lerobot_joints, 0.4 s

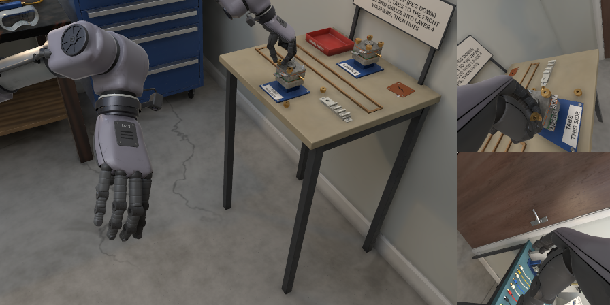R joints -17 26 135 159 94 -157, 338 -367 291, -13 -48 -87, 90 -42 9, 96, tips 15 -12 123, 26 105 124, 5 106 125, -16 106 122, -40 102 103. L joints -44 36 95 -9 -20 59, 218 491 103, -1 0 -100, -95 -32 1, 10, tips 14 -35 124, 22 -60 125, 5 -60 125, -12 -41 58, -27 -39 53. Torso joints 734. Base. Camera 700 -662 797, -37 65 -66, 86 52 3
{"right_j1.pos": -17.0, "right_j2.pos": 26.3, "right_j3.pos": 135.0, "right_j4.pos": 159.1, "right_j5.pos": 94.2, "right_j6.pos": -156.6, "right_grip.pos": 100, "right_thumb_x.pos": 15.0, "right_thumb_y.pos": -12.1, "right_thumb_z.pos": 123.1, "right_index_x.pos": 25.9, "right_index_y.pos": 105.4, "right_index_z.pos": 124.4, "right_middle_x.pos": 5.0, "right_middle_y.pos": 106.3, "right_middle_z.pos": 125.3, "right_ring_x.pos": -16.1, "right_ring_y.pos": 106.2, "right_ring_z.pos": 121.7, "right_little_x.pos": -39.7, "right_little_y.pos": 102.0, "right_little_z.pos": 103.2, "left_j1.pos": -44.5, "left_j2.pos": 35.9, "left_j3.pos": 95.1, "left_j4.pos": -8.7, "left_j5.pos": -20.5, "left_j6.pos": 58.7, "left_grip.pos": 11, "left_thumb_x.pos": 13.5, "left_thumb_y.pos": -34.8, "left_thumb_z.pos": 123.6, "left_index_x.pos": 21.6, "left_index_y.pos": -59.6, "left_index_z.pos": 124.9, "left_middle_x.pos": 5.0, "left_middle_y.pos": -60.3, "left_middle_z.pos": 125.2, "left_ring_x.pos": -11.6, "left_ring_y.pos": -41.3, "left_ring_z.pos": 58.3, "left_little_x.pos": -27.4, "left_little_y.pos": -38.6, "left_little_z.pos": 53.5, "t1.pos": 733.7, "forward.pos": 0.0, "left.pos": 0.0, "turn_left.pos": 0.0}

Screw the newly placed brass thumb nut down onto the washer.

{"right_j1.pos": -16.9, "right_j2.pos": 26.3, "right_j3.pos": 135.0, "right_j4.pos": 159.1, "right_j5.pos": 94.1, "right_j6.pos": -156.6, "right_grip.pos": 100, "right_thumb_x.pos": 15.0, "right_thumb_y.pos": -12.0, "right_thumb_z.pos": 123.1, "right_index_x.pos": 25.9, "right_index_y.pos": 105.4, "right_index_z.pos": 124.4, "right_middle_x.pos": 5.0, "right_middle_y.pos": 106.3, "right_middle_z.pos": 125.3, "right_ring_x.pos": -16.1, "right_ring_y.pos": 106.2, "right_ring_z.pos": 121.8, "right_little_x.pos": -39.7, "right_little_y.pos": 102.0, "right_little_z.pos": 103.2, "left_j1.pos": -45.5, "left_j2.pos": 44.6, "left_j3.pos": 97.8, "left_j4.pos": 39.0, "left_j5.pos": -13.5, "left_j6.pos": 1.0, "left_grip.pos": 0, "left_thumb_x.pos": 19.2, "left_thumb_y.pos": -62.5, "left_thumb_z.pos": 111.6, "left_index_x.pos": 20.8, "left_index_y.pos": -45.3, "left_index_z.pos": 119.5, "left_middle_x.pos": 5.0, "left_middle_y.pos": -45.5, "left_middle_z.pos": 118.2, "left_ring_x.pos": -11.6, "left_ring_y.pos": -42.1, "left_ring_z.pos": 56.1, "left_little_x.pos": -27.3, "left_little_y.pos": -39.4, "left_little_z.pos": 51.4, "t1.pos": 733.7, "forward.pos": 0.0, "left.pos": -0.1, "turn_left.pos": 0.0}
